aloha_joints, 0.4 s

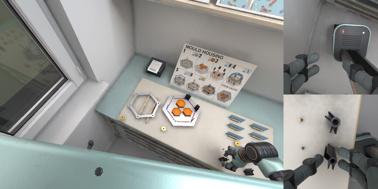R joints -33 43 108 38 -71 -156, 256 -409 59, 0 0 -100, -98 20 0, 24, tips 0 -21 146, 12 20 147, -12 20 147. L joints -55 1 136 1 -81 91, 131 240 107, 0 0 -100, 0 -100 0, 38, tips 0 28 146, 12 -27 147, -12 -27 147. Torso joints 930. Base. Camera 117 9 826, 51 8 -86, 15 -99 0
[-0.963, 0.021, 2.371, 0.010, -1.408, 1.587, 0.30, 0.000, 0.028, 0.146, 0.012, -0.027, 0.147, -0.012, -0.027, 0.147, -0.571, 0.756, 1.891, 0.658, -1.247, -2.716, 0.19, 0.000, -0.021, 0.146, 0.012, 0.020, 0.147, -0.012, 0.020, 0.147, 0.930, 0.000, 0.000, 0.000]

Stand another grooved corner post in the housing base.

[-0.963, 0.021, 2.371, 0.011, -1.408, 1.587, 0.30, 0.000, 0.028, 0.146, 0.012, -0.027, 0.147, -0.012, -0.027, 0.147, -0.562, 0.732, 1.872, 0.641, -1.245, -2.734, 0.18, 0.000, -0.018, 0.146, 0.012, 0.018, 0.147, -0.012, 0.018, 0.147, 0.930, 0.000, 0.000, 0.000]
